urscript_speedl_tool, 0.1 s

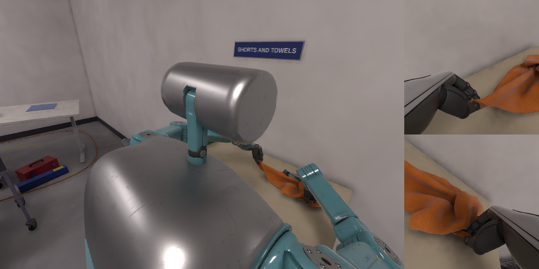R 479 594 600, 0 100 2, 88 -1 48, 1, tips 18 42 122, 20 59 125, 4 57 124. L 315 543 825, 31 94 -14, -62 9 -78, 0, tips 16 -41 123, 25 -54 125, 5 -51 124. Base. Camera 1438, 1 42 91, 100 -2 0

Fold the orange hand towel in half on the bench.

speedl(in_tool([-0.003, -0.020, -0.045, -0.03, 0.04, -0.19]), a=5) # right
rq_move(255) # right
set_thumb([0.000, 0.000, 0.000]) # right
set_index([0.000, 0.000, 0.000]) # right
set_middle([0.000, 0.000, 0.000]) # right
speedl(in_tool([-0.011, 0.016, -0.035, 0.00, -0.03, 0.07]), a=5) # left
rq_move(255) # left
set_thumb([0.000, 0.000, 0.000]) # left
set_index([0.000, 0.000, 0.000]) # left
set_middle([0.000, 0.000, 0.000]) # left
set_base([0.000, 0.000, 0.00])
